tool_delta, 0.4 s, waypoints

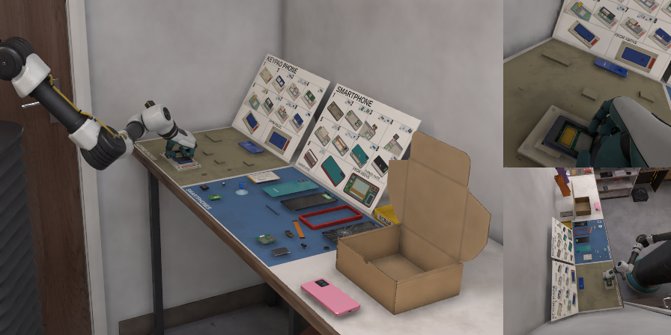R -228 938 2386, -15 94 30, 88 -1 48, 15, tips 18 26 105, 17 68 106, 6 44 74, -10 40 66, -21 39 59. Base. Camera 956, 0 38 93, 100 -1 0

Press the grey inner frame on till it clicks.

R499500495500500501504t498496502i499503501m500500500r500501500l500500499 B500500500
